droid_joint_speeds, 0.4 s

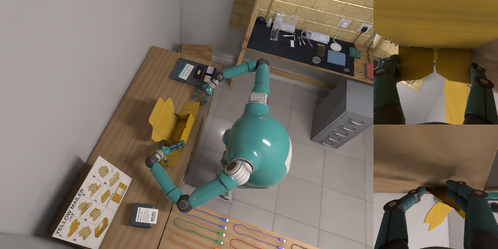R joints 3 87 -1 119 122 -28 -148, 443 -286 27, 46 67 -58, -83 56 -2, 40, tips 0 -29 145, 12 28 147, -12 28 147. L joints 63 56 -33 89 124 -76 -133, 482 98 67, -24 -86 -46, 88 0 -47, 126, tips 0 76 145, 12 -77 145, -12 -77 144. Torso joints 402. Base. Camera 244 689 1510, 12 -45 -88, -94 -33 4

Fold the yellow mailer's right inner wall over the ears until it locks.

[0.18, 0.12, -0.21, 0.14, -0.15, 0.17, 0.27, 0.68, 0.000, 0.000, 0.000, 0.000, 0.000, 0.000, 0.000, 0.000, 0.000, -0.15, 0.10, 0.03, 0.28, -0.14, 0.25, -0.18, 0.04, 0.000, 0.000, 0.000, 0.000, 0.000, 0.000, 0.000, 0.000, 0.000, 0.002, 0.000, 0.000, 0.000]
